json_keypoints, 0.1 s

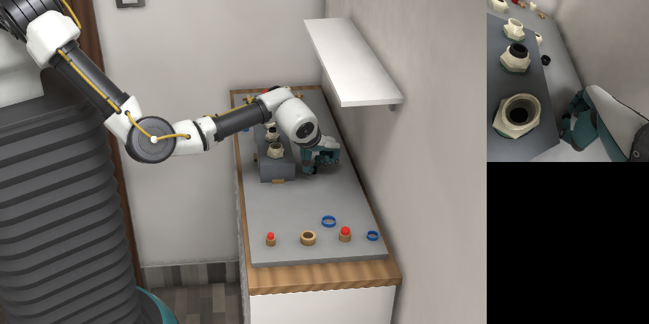R 528 -436 21, 1 0 -100, 96 27 0, 4, tips 18 32 107, 18 58 108, 6 43 74, -10 40 66, -21 39 60. Base. Camera -264 -1292 796, 47 70 -54, 81 -58 -3
{"arm": {"points": [527.6, -436.1, 140.8, 516.9, -439.6, 20.7, 539.6, -433.3, 20.9], "thumb": [17.7, 32.1, 106.8], "index": [18.5, 58.2, 107.8], "middle": [6.2, 43.3, 73.8], "ring": [-9.7, 40.4, 65.7], "little": [-21.4, 39.1, 59.5]}, "base": [0.0, 0.0, 0.000]}

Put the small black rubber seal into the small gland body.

{"arm": {"points": [527.8, -436.5, 142.8, 518.7, -439.5, 22.8, 538.2, -434.1, 22.9], "thumb": [17.7, 34.1, 104.7], "index": [18.5, 54.2, 106.8], "middle": [6.2, 43.2, 71.0], "ring": [-9.7, 40.4, 62.7], "little": [-20.4, 39.1, 56.5]}, "base": [0.0, 0.2, -0.001]}
